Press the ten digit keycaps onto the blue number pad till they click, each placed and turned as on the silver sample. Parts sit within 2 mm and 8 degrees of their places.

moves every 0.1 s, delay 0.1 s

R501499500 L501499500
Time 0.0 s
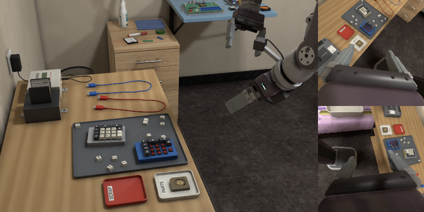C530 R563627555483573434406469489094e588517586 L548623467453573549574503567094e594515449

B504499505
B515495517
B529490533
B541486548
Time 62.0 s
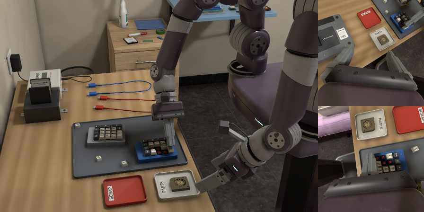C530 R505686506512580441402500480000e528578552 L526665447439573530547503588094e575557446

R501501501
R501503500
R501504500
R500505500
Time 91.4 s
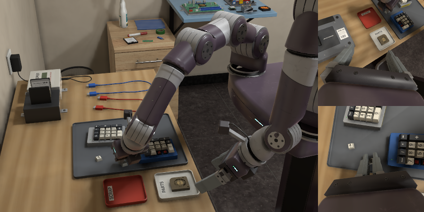C530 R468692499471580552588500548014e520602510 L526665447439573530547502588094e576557447

R506482502500481496500
R508483502501473494500
R510486502501468493500
R512489502501465492500
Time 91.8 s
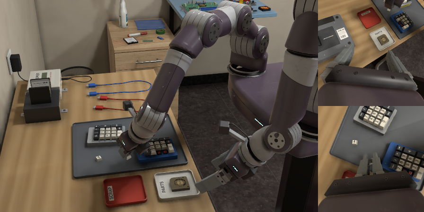C530 R471685499461583540564494576014e526588514 L526665447439573530547502588094e576557447

R512492502502465492500
R512493501503464493500
R512494501502465493500
R513495501502464493500
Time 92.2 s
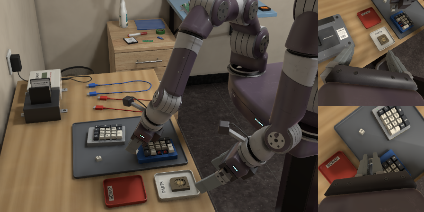C530 R476683500454586520516486598014e530577520 L526665447439573530547502588094e575557446

R513496502502464493500
R513497502501464494500
R514497502500464494500
R514497502499464494500
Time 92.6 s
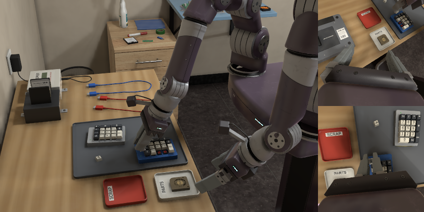C530 R482681500459591494455485588014e532570528 L526665447439573530547502588094e575557446

R515498502498464495500
R515499502497464496500
R516499502496464496500
R517500503495464496500
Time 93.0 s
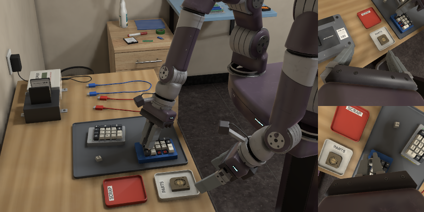C530 R489681500474592472416492553014e532567537 L526665447439573530547502588094e575557446

R517500504493464497500
R516500505491465498500
R516501505489467498500
R516502505488469498500
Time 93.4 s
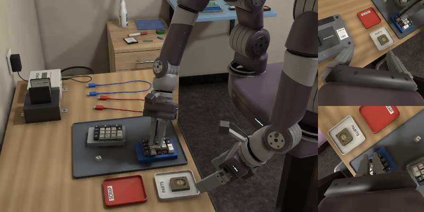C530 R495681502494588454401499512014e529570545 L526665447439573530547502588094e575557446

R514503505488474499500
R511504505490480499500
R508505504493488499500
R505504502496494500500
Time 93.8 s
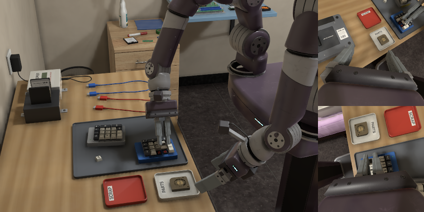C530 R501684503512580442402500480014e524575549 L526665447439573530547503588094e575557446

R503502501
hold
R500500501500500500500
hold
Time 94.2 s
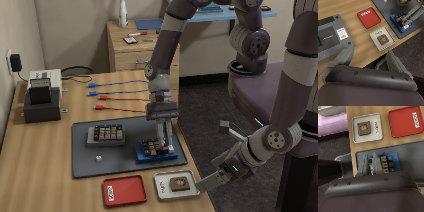C530 R501684504513580441402500479014e524576549 L526665447439573530547503588094e576557447

R500499500
hold
hold
hold
R501501500500501500500
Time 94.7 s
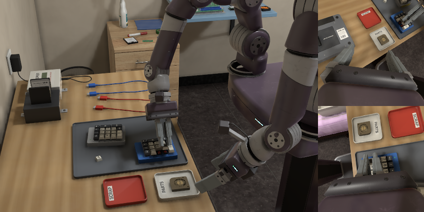C530 R501684503513580441402500479014e524576549 L526665447439573530547503588094e575557447

R501503500500503500500
R501504500
R501504500
R501503500
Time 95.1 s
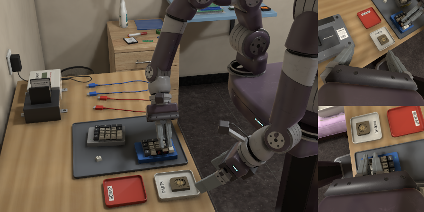C530 R501686503511580441402500481014e523577549 L526665447439573530547503588094e575557447

R501502501
hold
R501499501500500500510
R501499500500500500505
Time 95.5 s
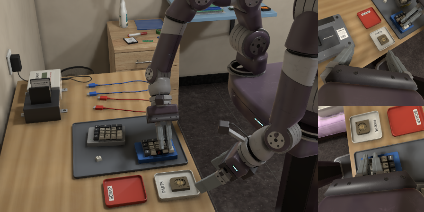C530 R501686503511580441402500481014e523578549 L526665447439573530547503588094e575557447

hold
hold
hold
R501497500
R501495499
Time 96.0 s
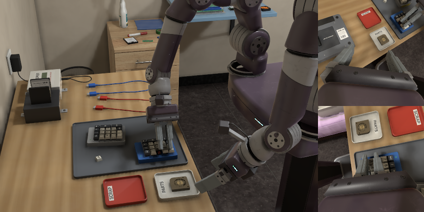C530 R501686503511580441402500482019e523577549 L526665447439573530547503588094e575557447

hold
R501498500
hold
hold
R501499501500500500481
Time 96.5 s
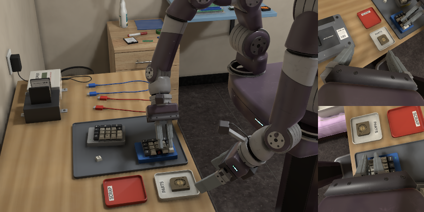C530 R501685503511580441402500481017e524577549 L526665447439573530547503588094e575557447

hold
hold
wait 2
R501502501
R501504501
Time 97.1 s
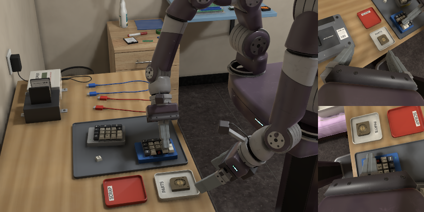C530 R501686503511580441402500481000e523577549 L526665447439573530547503588094e575557447

R501505501
R500506501
R501507501
R501507501
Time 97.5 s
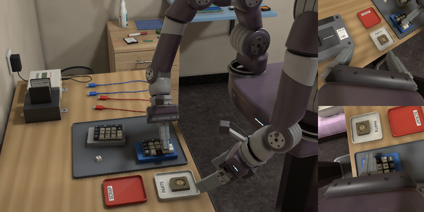C530 R501687503511580441402500481000e523578549 L527665447439573530547503588094e575557446

R500507501
hold
hold
R496499501502503500500
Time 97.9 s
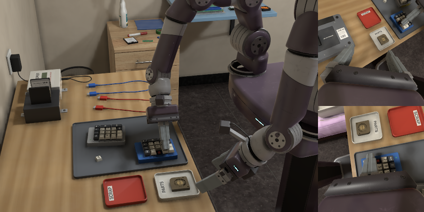C530 R501687503511580440402500481000e523578549 L527665447439573530547503588094e575557446

R488492500504508500500
R473488499506518500500
R462488499507527500531
R453492499507533500500
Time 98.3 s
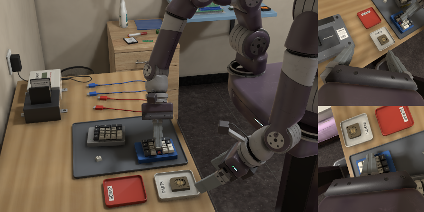C530 R491683502498584446400501506000e524574548 L526665447439573530547503588094e576557447

R449497499506536500500
R447501499503537501500
R447503500501538503500
R448505501499537503500
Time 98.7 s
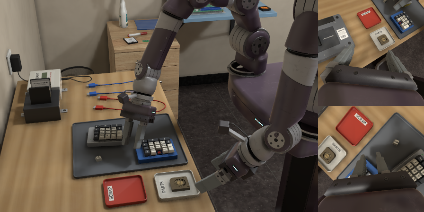C530 R466684501469587461421499561031e521576543 L526665447439573530547503588094e576557447

R451506502497534504500
R457507502496528504500
R465507501496522503500
R477506501498514503500
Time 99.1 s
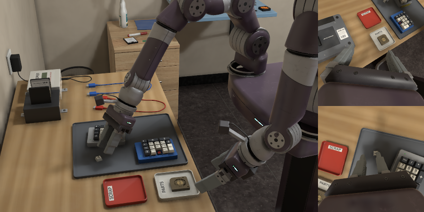C530 R451688501454584471446500584031e517585539 L526665447439573530547503588094e576557447

R486503501499507502500
R494500501
hold
hold
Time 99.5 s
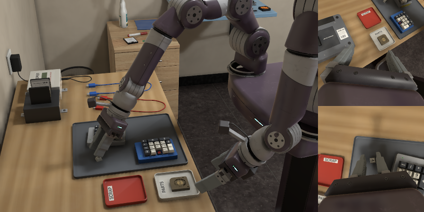C530 R447689501451583473452500588031e516588539 L526665447439573530547503588094e576557447

hold
hold
R499503501500500501491
R499506501
R500509501
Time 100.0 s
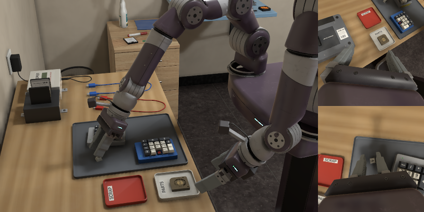C530 R447690501451583473452500588022e516590539 L526665447439573530547503588094e576557447

R500509501
R500506501
R501503501
hold
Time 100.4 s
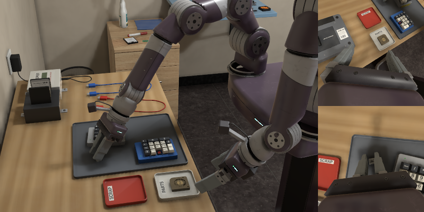C530 R447694501451583473452500588022e516593539 L526665447439573530547503588094e576557447

hold
hold
R500499501500500500489
hold
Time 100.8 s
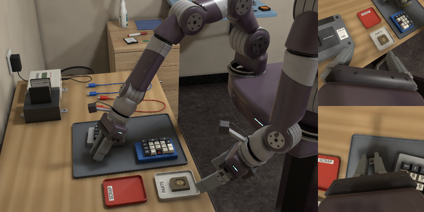C530 R446694501451583473452500588015e516593539 L526665447439573530547503588094e576557447

hold
hold
R501499500500500500496
hold
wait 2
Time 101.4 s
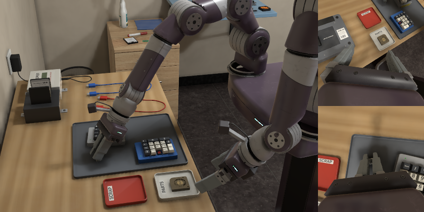C530 R446694501451583473452500588014e516593539 L526665447439573530547503588094e576557447

R505491501501496500500
R512484501502490500500
R524482500503481500500
R535484500504473500500
R543486500504467499500
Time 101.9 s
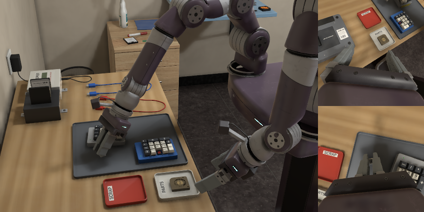C530 R453688501456583467436496576014e519584541 L526665447439573530547502588094e576557447

R548490500504463498500
R550493500502462498500
R551495501501462497500
R551497502499463497500
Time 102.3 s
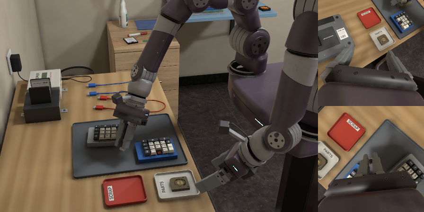C530 R475683501481586452404495527014e522576546 L526665447439573530547502588094e576557446

R549499502497465497500
R543501502496471496500
R536502502497477497500
R525503502498486498500
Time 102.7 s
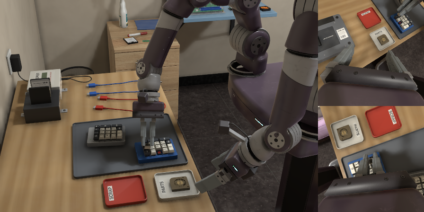C530 R491683502505584446401498489014e522575548 L526665447439573530547503588094e575557446

R515503501499493498500
R508502501499497499500
hold
hold
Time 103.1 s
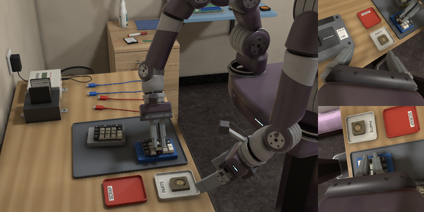C530 R496684502511583445402500479014e522576548 L526665447439573530547503588094e576557447

hold
hold
R502501500500499500500
R502502499
R502503500500499500500
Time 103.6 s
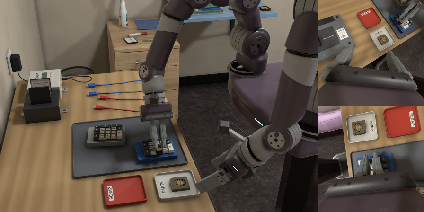C530 R497685502512583445402500478014e522577547 L526665447439573530547503588094e576557447

R501504501
R501503501
R501502501
hold
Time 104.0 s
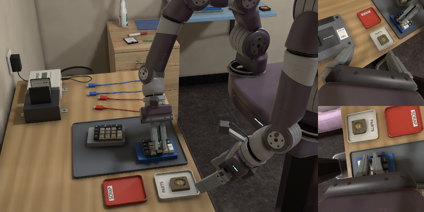C530 R497686502512583445403500478014e521578547 L526665447439573530547503588094e576557447

R500500500500500500510
R500499500500500500505
hold
hold
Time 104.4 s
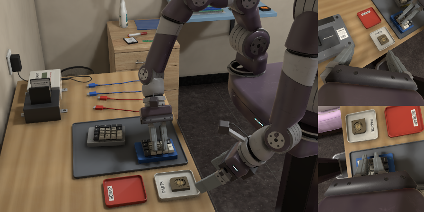C530 R497687502512583445403500478019e521578547 L526665447439573530547503588094e576557447

hold
R501497500
R501495500
R501496500
hold
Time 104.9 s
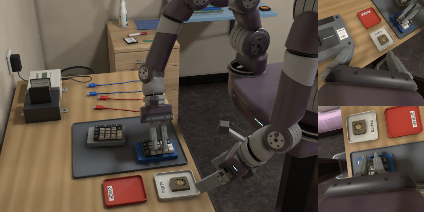C530 R497685502512583445403500478019e521577547 L526665447439573530547503588094e576557447

hold
R500499501500500500480
hold
hold
R501500500
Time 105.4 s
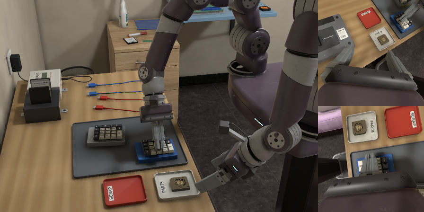C530 R497685502512583446403500478000e521577547 L526665447439573530547503588094e576557447

hold
R501502500
R500504501
R500505501
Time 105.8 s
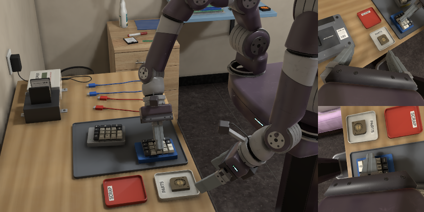C530 R497686502513583445403500478000e521578547 L526665447439573530547503588094e576557447

R500505501
R500507501
R500508501
hold
